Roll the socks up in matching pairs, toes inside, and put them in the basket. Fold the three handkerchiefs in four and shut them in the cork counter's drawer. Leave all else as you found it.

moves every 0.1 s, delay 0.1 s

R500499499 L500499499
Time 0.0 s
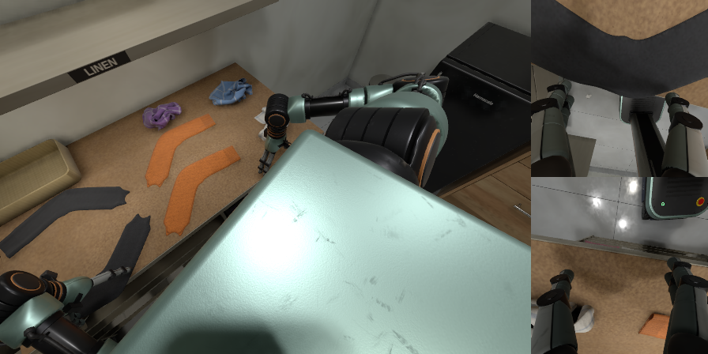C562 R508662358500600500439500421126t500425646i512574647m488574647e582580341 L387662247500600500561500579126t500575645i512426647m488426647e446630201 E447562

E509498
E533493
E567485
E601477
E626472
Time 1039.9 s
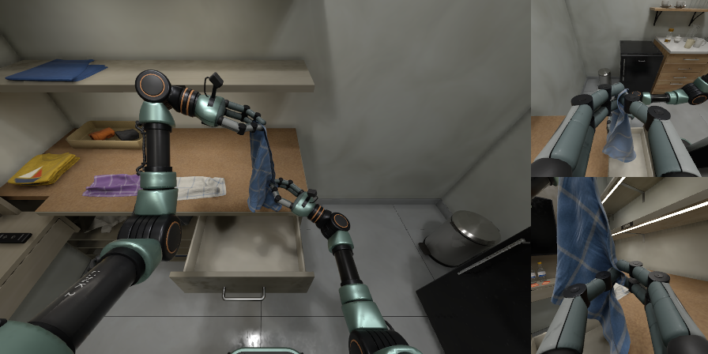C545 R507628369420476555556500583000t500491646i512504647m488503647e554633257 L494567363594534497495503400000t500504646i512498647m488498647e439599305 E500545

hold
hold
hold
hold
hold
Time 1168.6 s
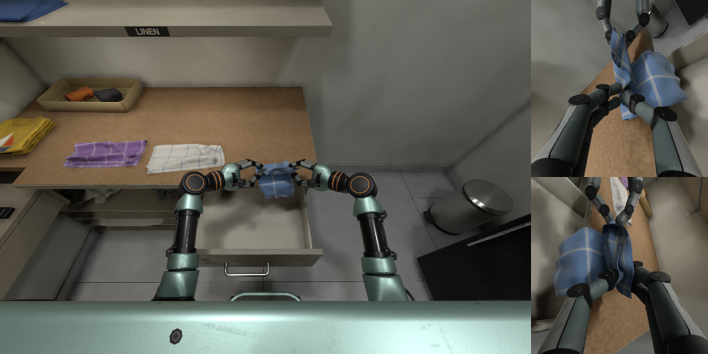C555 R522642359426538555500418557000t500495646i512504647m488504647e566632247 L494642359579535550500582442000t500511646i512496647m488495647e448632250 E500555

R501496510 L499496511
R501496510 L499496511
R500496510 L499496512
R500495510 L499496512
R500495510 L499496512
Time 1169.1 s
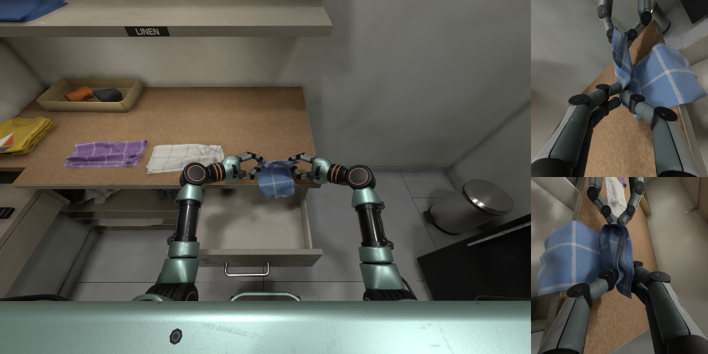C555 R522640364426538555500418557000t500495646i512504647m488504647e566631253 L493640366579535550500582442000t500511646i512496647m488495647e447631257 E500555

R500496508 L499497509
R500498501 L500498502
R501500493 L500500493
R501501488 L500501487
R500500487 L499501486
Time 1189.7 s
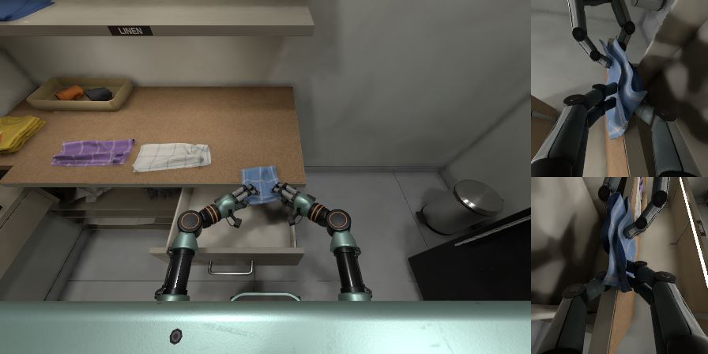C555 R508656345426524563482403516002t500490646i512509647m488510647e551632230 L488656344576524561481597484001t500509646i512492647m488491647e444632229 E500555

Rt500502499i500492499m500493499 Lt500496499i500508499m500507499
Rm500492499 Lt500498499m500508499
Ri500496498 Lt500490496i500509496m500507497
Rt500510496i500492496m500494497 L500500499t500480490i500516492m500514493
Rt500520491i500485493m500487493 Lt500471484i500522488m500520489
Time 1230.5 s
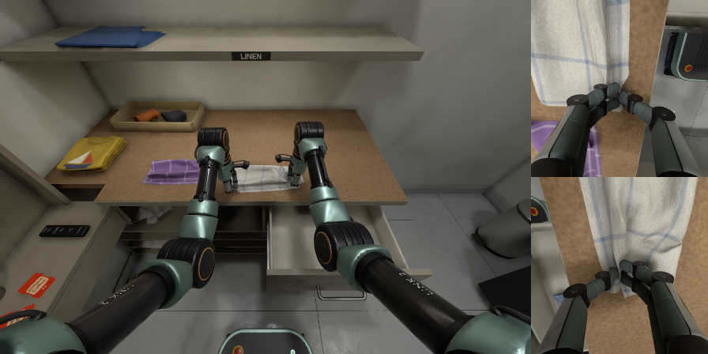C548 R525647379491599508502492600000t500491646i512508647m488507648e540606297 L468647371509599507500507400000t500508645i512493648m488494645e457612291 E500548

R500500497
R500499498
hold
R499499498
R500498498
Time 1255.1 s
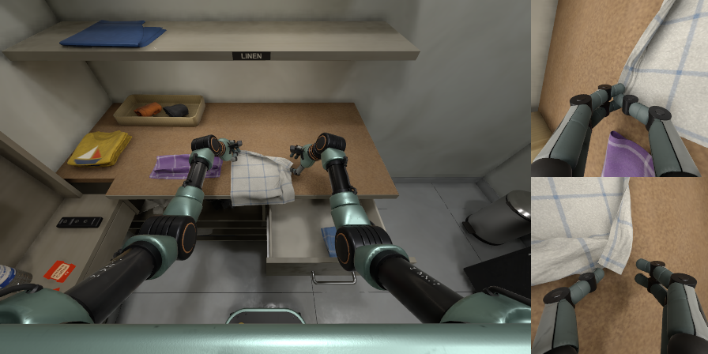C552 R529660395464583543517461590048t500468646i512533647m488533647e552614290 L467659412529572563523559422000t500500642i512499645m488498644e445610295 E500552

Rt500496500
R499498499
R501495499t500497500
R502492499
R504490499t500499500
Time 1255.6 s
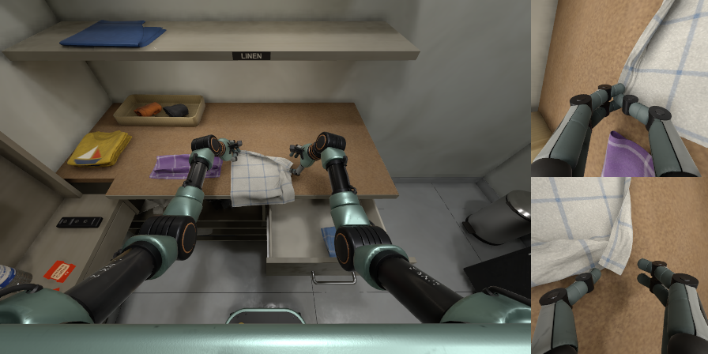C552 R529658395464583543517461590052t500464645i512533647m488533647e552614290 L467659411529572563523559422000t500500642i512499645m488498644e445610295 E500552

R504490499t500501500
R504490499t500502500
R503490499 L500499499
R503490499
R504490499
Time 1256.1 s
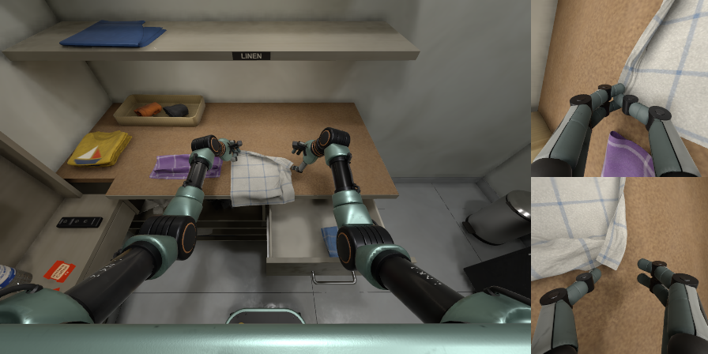C552 R530654395464583543517461590051t500466645i512533647m488533647e553614290 L467659412529572563523559422000t500500642i512499645m488498644e445610295 E500552

R504490499
R504490498500499500500
R503492492502497501500
R503495486504496502500
R503497481505495503500
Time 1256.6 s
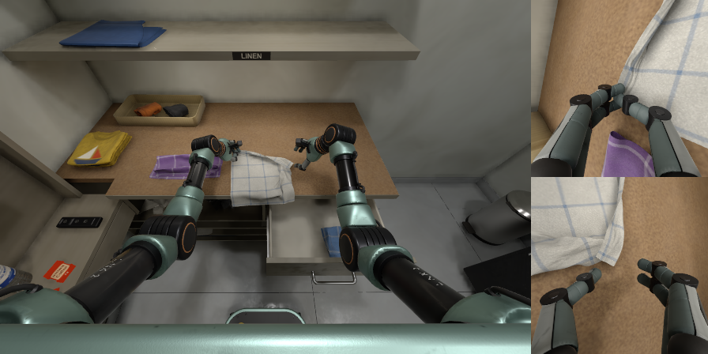C552 R532650393462582543515459590050t500466645i512533647m488533647e555615289 L467659411529572563523559422000t500500642i512499645m488498644e445610295 E500552

R504496481505495503500
R504496481505495503500
R503497482505495503500
R503497481506495503500
R503496481506495503500
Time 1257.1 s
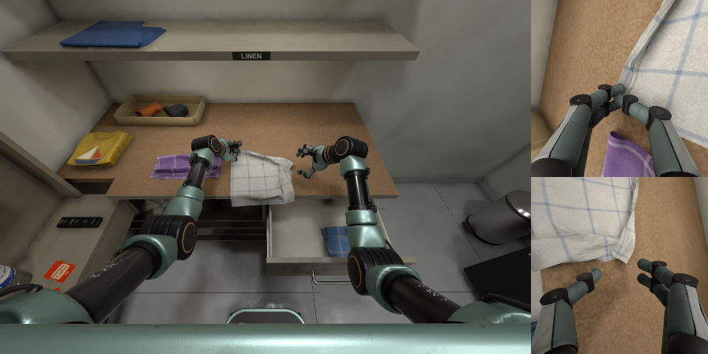C552 R534648383453574548509450586050t500466645i512533647m488533647e561623277 L467659412529572563523559422000t500500642i512499645m488498644e445610295 E500552

R503496482505495503500
R504496482505495503500
R503497482505495503500
R503497483505495502500
R502497489503497501500
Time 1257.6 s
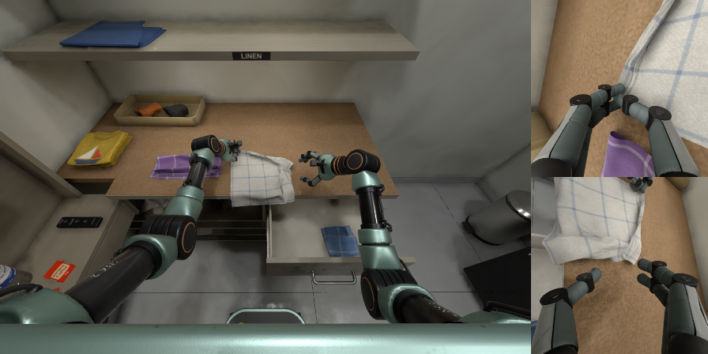C552 R535647374445567550504443582050t500466645i512533647m488533647e567628267 L467659412529572563523559422000t500500642i512499645m488498644e445610295 E500552

hold
R499499499
hold
hold
hold
L500499497
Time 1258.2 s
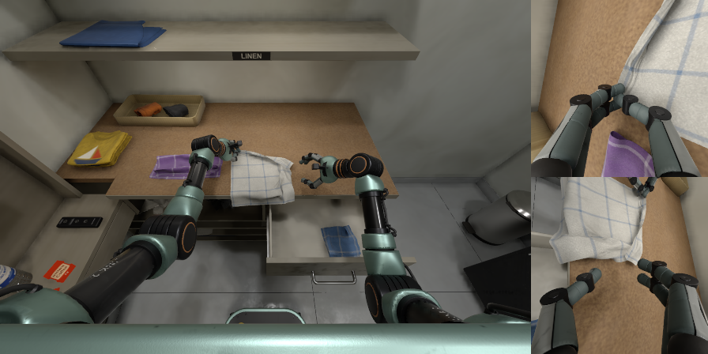C552 R536646373445567550504442582050t500466645i512533647m488533647e568628266 L467659412529572563523559422000t500500642i512499645m488498644e445610295 E500552

L501499495 B503501500
L502499493 B506501500
L502499491 B509502500
L502501489 B511502500
L503499487 B513503501
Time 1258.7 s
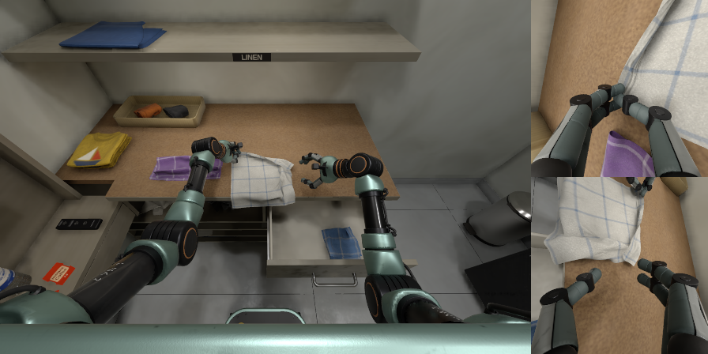C552 R536646373445567550504442582050t500466645i512533647m488533647e568628266 L467659409529572563523559422000t500500642i512499645m488498644e446612292 E500552

L503499485 B514503501
L503499484 B514503500
L503499485 B514503500
L503498486 B514503500
L503498487 B513503500
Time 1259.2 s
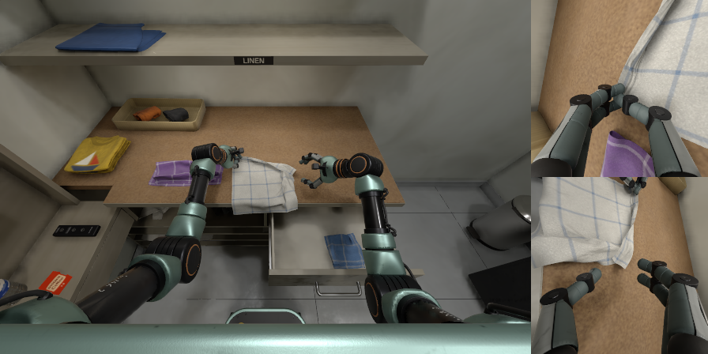C552 R536646373445567550504442582050t500466645i512533647m488533647e568628266 L469659402529572563523559422000t500500642i512499645m488498644e448618285 E500552

L502499489 B510502500
L502499491 B507502501
L501498494 B504501501
hold
hold
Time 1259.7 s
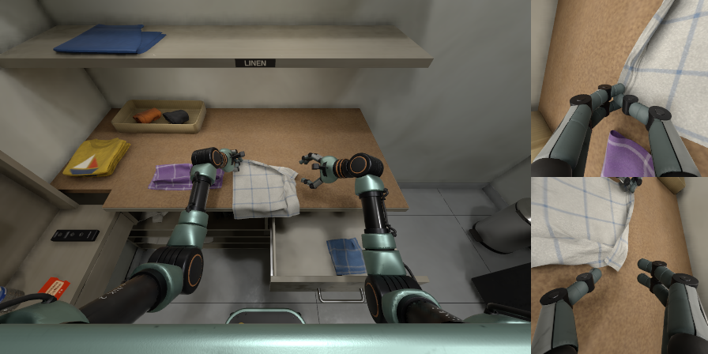C552 R536646373445567550504442582050t500466645i512533647m488533647e568628266 L470659397529572563523559422000t500500642i512499645m488498644e449621281 E500552

hold
hold
hold
R498500501495504498500t500505500i500494500m500495500
R497500503491508496500t500508500i500493500m500492500
R496500504489510494500t500507499i500494499m500494499
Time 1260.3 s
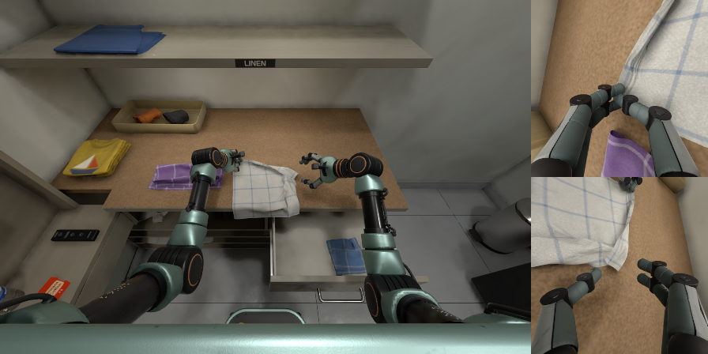C552 R536647373446569549505444583049t500467645i512532647m488533647e566628267 L470659398529572563523559422000t500500642i512499645m488498644e449621281 E500552

R496501504488510494500t500503500i500497500m500497500
R496500504488510495500t500505500i500495500m500495500
R497500504488510495500
R497501503489509494500t500502500i500498500m500498500
R496501504489509494500t500511497i500491498m500491498
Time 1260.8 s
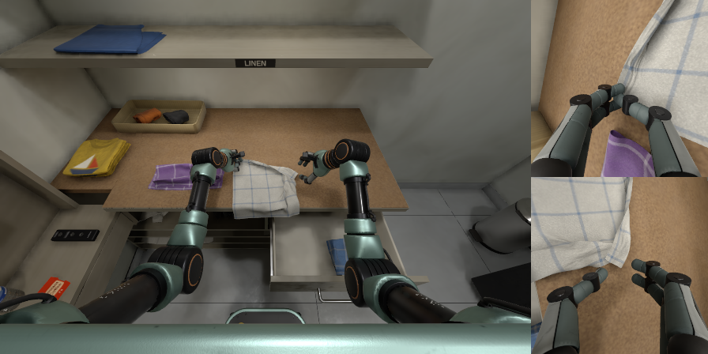C552 R534648376462583541516462591031t500476645i512524647m488524647e557624276 L470659398529572563523559422000t500500642i512499645m488498644e449621281 E500552

R496500504488510495500t500501500i500499500m500499500
R496500504488510495500
R497501504489510495500
R496501505489510494500
R497504505489509495500
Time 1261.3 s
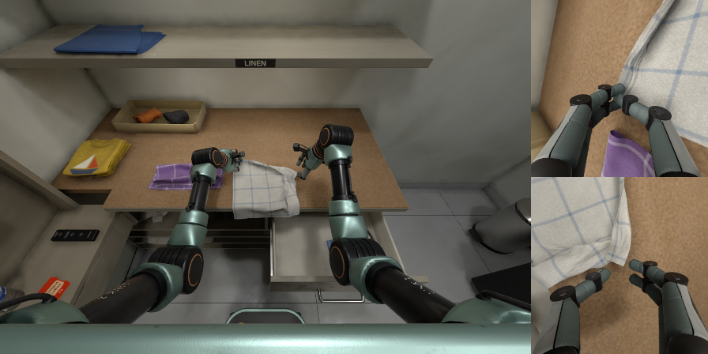C552 R533649378476593528529479593026t500478645i512521647m488522646e549618285 L470659398529572563523559422000t500500642i512499645m488498644e449621281 E500552

R496507506490508495500
R496509507490508495500
R495508507490508496500
R496509507491509496500
R497509506492508496500
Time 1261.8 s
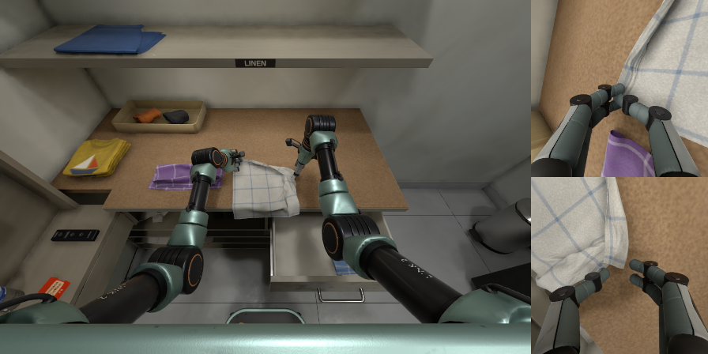C552 R531653381488598512543494590027t500478645i512522647m488522646e545608295 L470659397529572563523559422000t500500642i512499645m488498644e449621281 E500552

R498506503495505497500
R499504500
R500503499500500500500
R501504498
R501503499
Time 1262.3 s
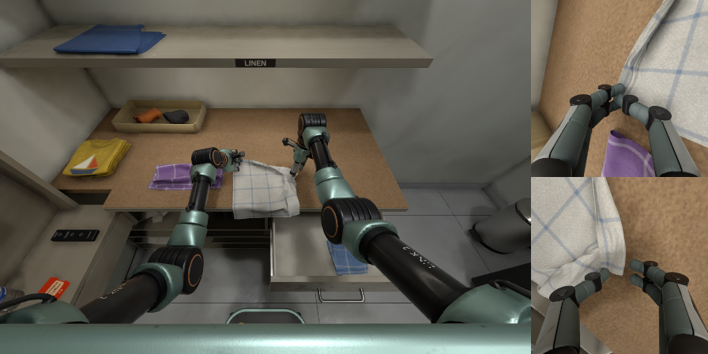C552 R530657383492600505549500587027t500478645i512522647m488522646e544602301 L470659397529572563523559422000t500500642i512499645m488498644e449621281 E500552

R500504498
R500503499
R500504499
R501504499
R501504498
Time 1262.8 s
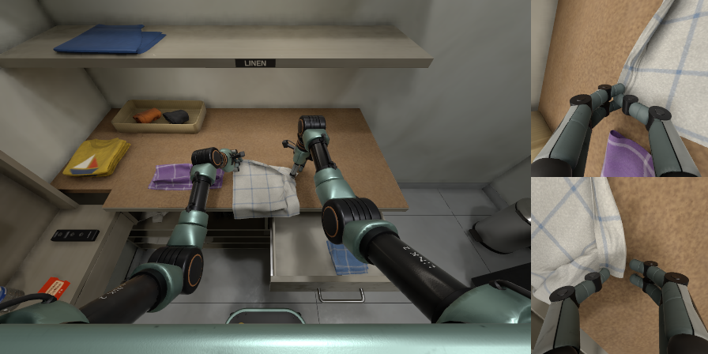C552 R530660383492600505549500587027t500478645i512522647m488522646e544602301 L470659397529572563523559422000t500500642i512499645m488498644e449621281 E500552

R500503498
R500503499
R500503499
R500503499
R500502498
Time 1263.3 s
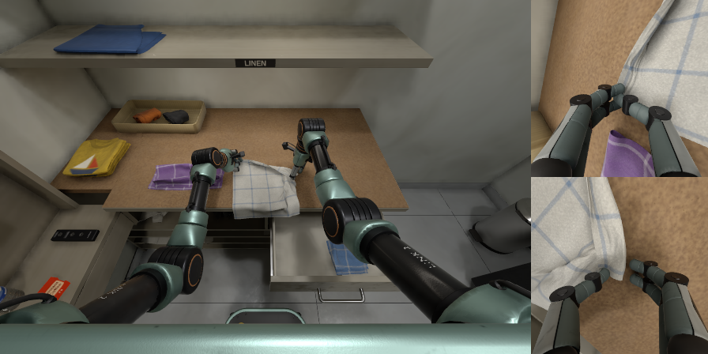C552 R530662383492600505549500587027t500478645i512522647m488522646e544602301 L470659397529572563523559422000t500500642i512499645m488498644e449621281 E500552

hold
hold
R500499499
R499498499
R499497499
R499496499m500500501
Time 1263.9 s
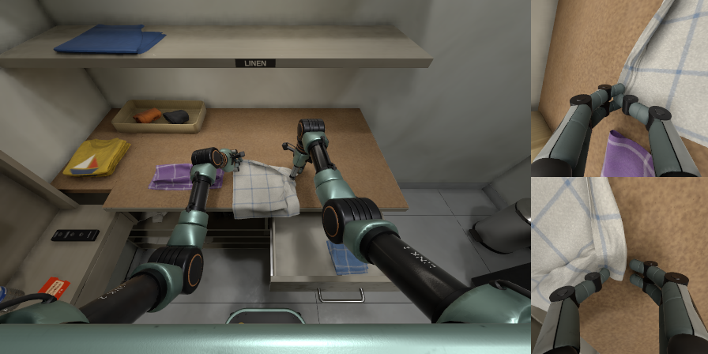C552 R530662383492600505549500587027t500478645i512522647m488522646e544602301 L470659397529572563523559422000t500500642i512499645m488498644e449621281 E500552

R499496499
R499496500
R499498500
R498499500m500500499
R498500500
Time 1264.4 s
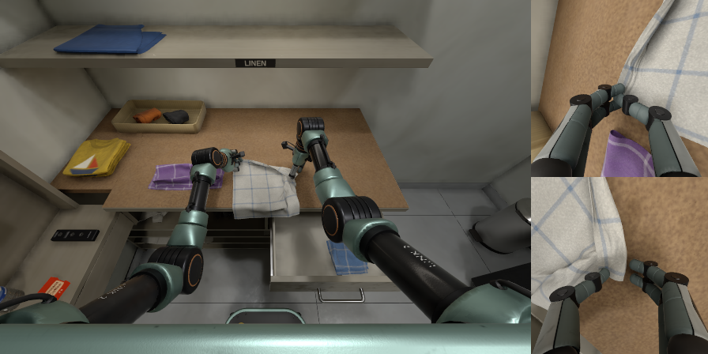C552 R529661383492600505549500587027t500478645i512522647m488522647e544601301 L470659397529572563523559422000t500500642i512499645m488498644e449621281 E500552

R498500501
hold
R499500499
R500502498
hold
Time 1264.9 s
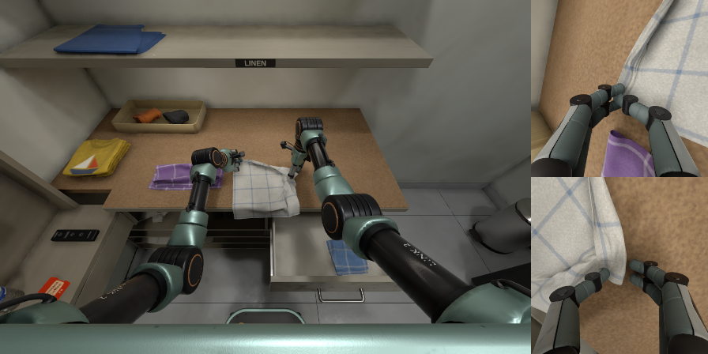C552 R529662384492600505549500587027t500478645i512522647m488522646e544600302 L470659397529572563523559422000t500500642i512499645m488498644e449621281 E500552

R501500499t500499500
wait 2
Rm500500501
Rt500503501i500496500m500497501
R500500498t500504501i500495500m500496501
Rt500505500i500495500m500495500
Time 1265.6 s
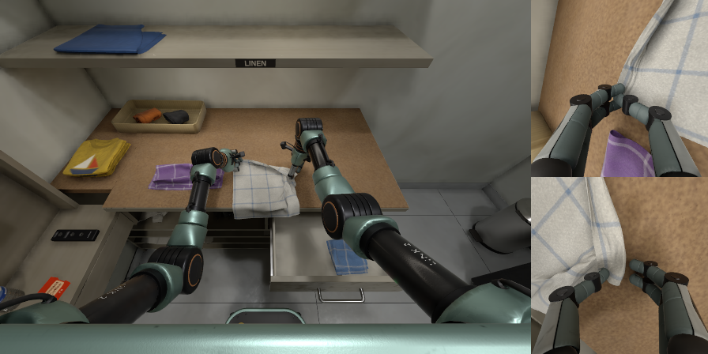C552 R529662384492600505549500587027t500477645i512521647m488521647e544600302 L470659397529572563523559422000t500500642i512499645m488498644e449621281 E500552

Rt500506500i500495500m500494500
Rt500506500i500495500m500494500
Rt500506500i500495500m500494500
Rt500506500i500495500m500493499
Rt500506500i500495500m500492499
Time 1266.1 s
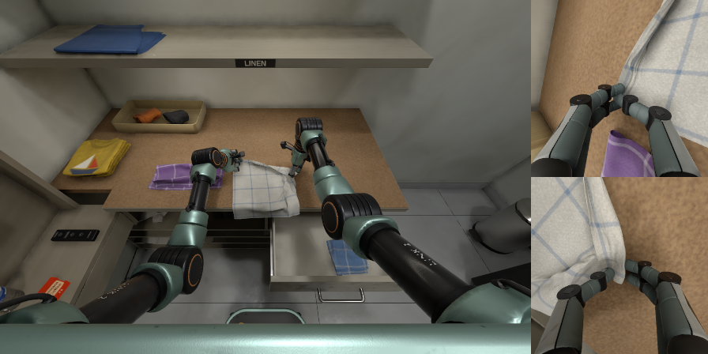C552 R529662385492600505549499587012t500486646i512513647m488517648e544600302 L470659398529572563523559422000t500500642i512499645m488498644e449621281 E500552

Rt500506500i500495500m500493499
Rt500506500i500494500m500494500
Ri500494500m500494500
Rt500501499i500494499m500493499
Ri500493499m500492499
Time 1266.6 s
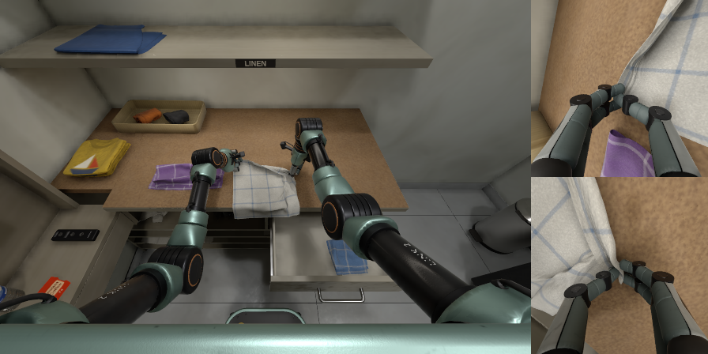C552 R529662384492600505549500587000t500492647i512507648m488510648e544600303 L470659398529572563523559422000t500500642i512499645m488498644e449621281 E500552

Rm500493499
Rm500494499
Rt500507497i500494497m500495498
Rt500517492i500487493m500489494
Rt500525486i500481489m500482490
Rt500527485i500479488m500481489
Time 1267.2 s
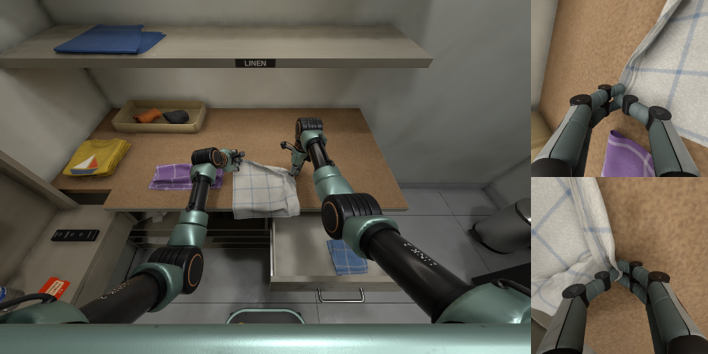C552 R529662384492600505549500587000t500490646i512504647m488504647e544600302 L470659398529572563523559422000t500500642i512499645m488498644e449621281 E500552

Rm500482490
Rt500524486
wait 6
R500499499
R500498499
R500497499
hold
R500496498
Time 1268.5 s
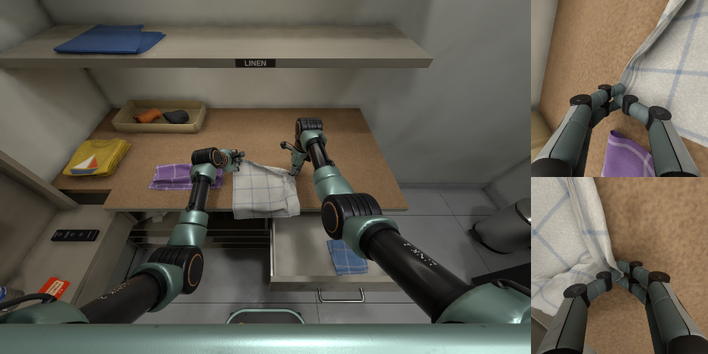C552 R529662384492600505549500587000t500493645i512504647m488501646e544600302 L470659397529572563523559422000t500500642i512499645m488498644e449621281 E500552

R500496498
R500496498
R500497499
hold
R501498499
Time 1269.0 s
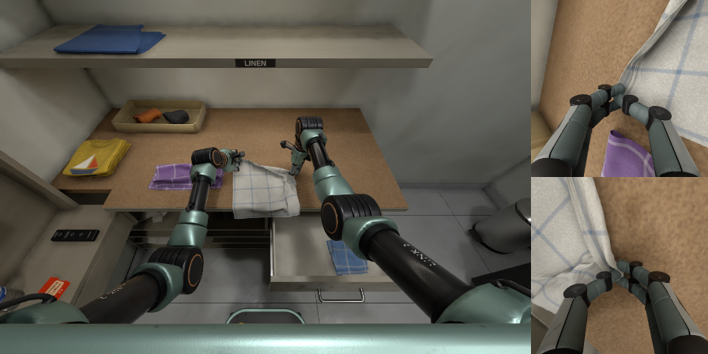C552 R528661384492600505549500587000t500493645i512504647m488501645e544600302 L470659397529572563523559422000t500500642i512499645m488498644e449621281 E500552

hold
hold
hold
hold
R501495498502498501500 L500493497499501499500
R502491497505496502500 L500487494498501497500
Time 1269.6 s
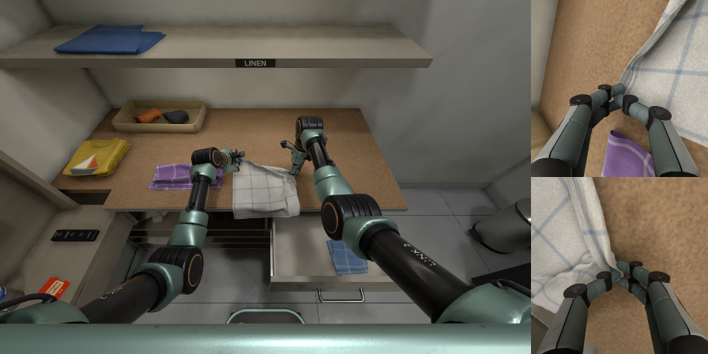C552 R529660384492599506548499588000t500493645i512504647m488501645e544601301 L470658397530572563523558422000t500500642i512499645m488498644e449621281 E500552

R503489496506495503500 L499484493498501497500
R504489495506495503500 L499486493498501497500
R504489496506495503500 L499486494498501497500
R504490496506495503500 L499485494498501496500
R503489497506495503500 L499485494498501496500
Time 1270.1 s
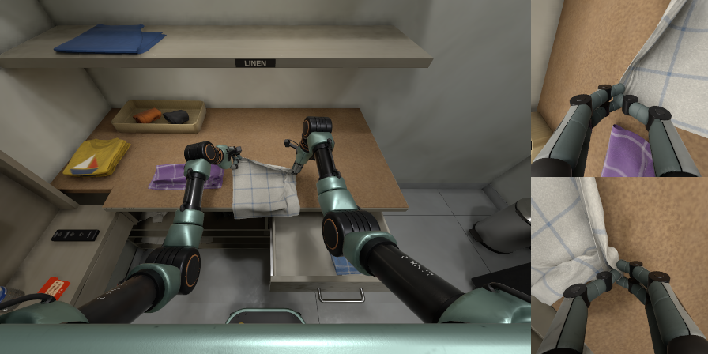C552 R530656383486598515541492591000t500493645i512504647m488501645e545608296 L470652394534573560525554420000t500500642i512499645m488498644e447621281 E500552

R503489496506496503500 L499485494498502497500
R503489496506496503500 L499485494498502497500
R503489496506495503500 L499485494497501497500
R504489497506495502500 L499485493497501497500
R504490496506495503500 L500484493498501497500
